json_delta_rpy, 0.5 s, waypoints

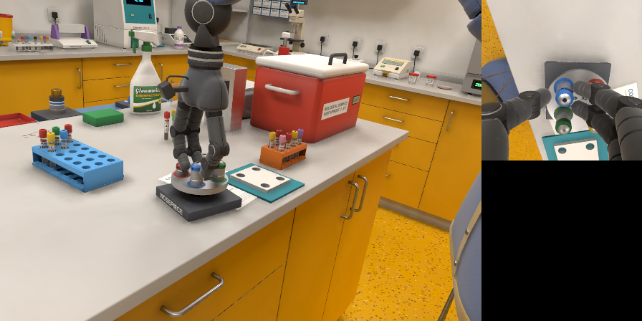R 623 43 99, -1 0 -100, 87 -49 -1, 28, tips 0 -26 176, 15 24 178, -15 25 178. Base. Camera 298 658 380, 34 -87 -36, -91 -40 10

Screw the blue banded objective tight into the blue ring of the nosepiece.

{"arm": {"position": {"x": 0.5, "y": 0.3, "z": -2.4}, "rotation": {"roll": 0.0, "pitch": 0.0, "yaw": -0.2}, "grip": 0.08, "thumb": {"thumb_x": 0.0, "thumb_y": 8.3, "thumb_z": 0.7}, "index": {"index_x": 0.0, "index_y": -9.2, "index_z": 0.1}, "middle": {"middle_x": 0.0, "middle_y": -9.3, "middle_z": 0.0}}}
